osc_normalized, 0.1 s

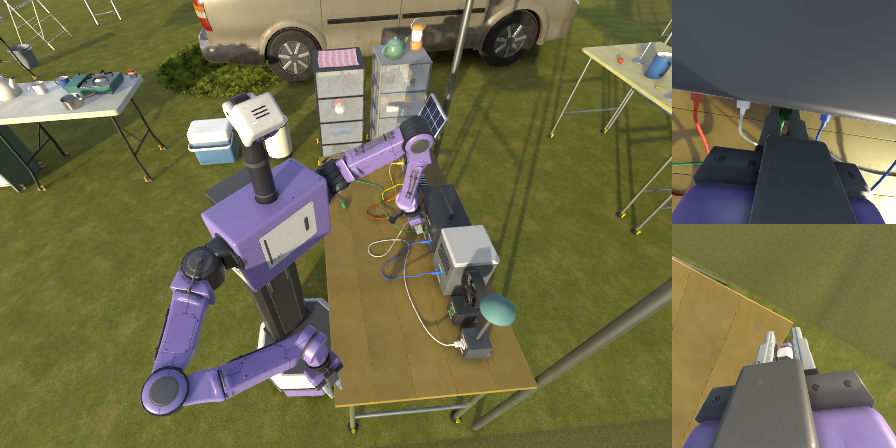R 453 -173 116, 37 -2 -93, -7 -100 -1, 24. L 264 547 56, 24 27 -93, 74 -67 -1, 15. Base. Camera 677 -330 1154, -48 45 -75, 72 69 -4

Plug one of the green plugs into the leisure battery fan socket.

[0.000, 0.000, 0.000, 0.000, 0.000, 0.000, 0.49, -0.023, -0.028, 0.002, 0.000, 0.000, 0.000, 1.00, 0.000, 0.000, 0.000]
